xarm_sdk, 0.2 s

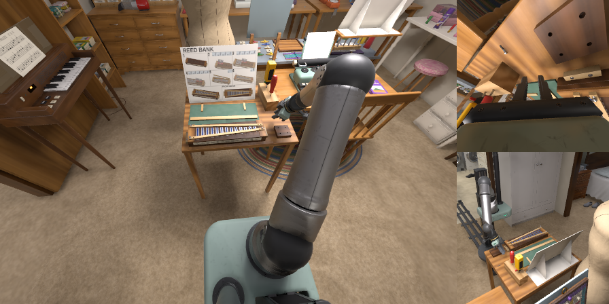R 657 -179 822, 49 25 -83, -79 54 -30, 22. Camera 4 143 1448, 57 -5 -82, -10 -100 0
arm.set_servo_cartesian([656.7, -178.8, 821.8, -160.0, 27.5, -114.8])
arm.set_gripper_position(168)

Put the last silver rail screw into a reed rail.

arm.set_servo_cartesian([682.7, -205.2, 808.0, -167.1, 11.3, -109.6])
